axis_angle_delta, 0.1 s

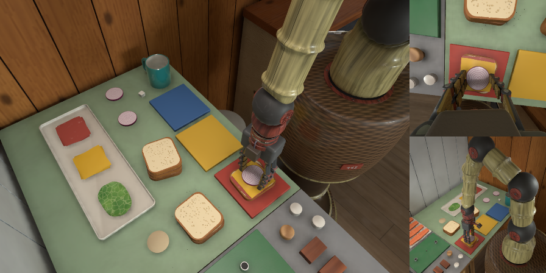R 223 -294 49, 0 -1 -100, -70 -71 0, 59. Base. Camera 616 -441 759, -59 2 -80, 3 100 0

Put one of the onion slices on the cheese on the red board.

position: 0.0 0.0 0.1; rotation: -0.75 -0.66 -0.08 0.1; gripper: 7.5
base: 0.0 0.0 0.0
